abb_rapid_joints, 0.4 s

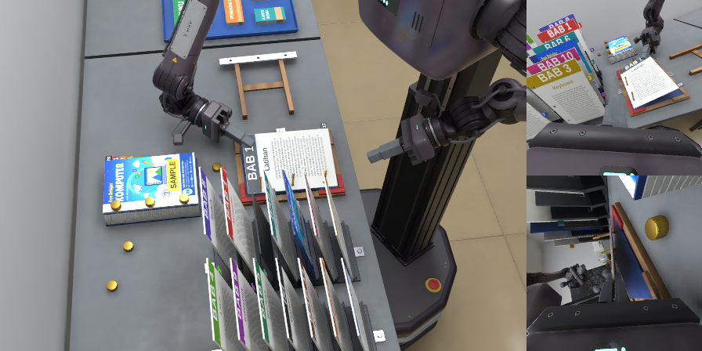R joints 51 37 -118 48 -39 84 -87, 329 -200 59, -38 90 -20, -9 -25 -96, 3. L joints -55 44 -51 130 37 2 150, 183 55 173, 75 -43 -51, -63 -69 -36, 0. Torso joints 880. Base. Camera 852 582 1252, -34 -47 -82, -81 58 0
T_ROB_R: MoveAbsJ [51.3,37.1,-117.7,47.8,-38.8,84.1,-87.4], vmax, fine, tool0;
T_ROB_R: g_MoveTo 2.6;
T_ROB_L: MoveAbsJ [-55.1,44.1,-51.1,129.9,37.2,1.7,150.0], vmax, fine, tool0;
T_ROB_L: g_MoveTo 0.0;
Set_torso [879.7];
Set_base [0.0,0.0,0.0];

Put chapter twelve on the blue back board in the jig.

T_ROB_R: MoveAbsJ [51.3,37.1,-117.8,47.7,-38.8,84.4,-87.4], vmax, fine, tool0;
T_ROB_R: g_MoveTo 19.7;
Set_base [-0.1,0.1,0.0];
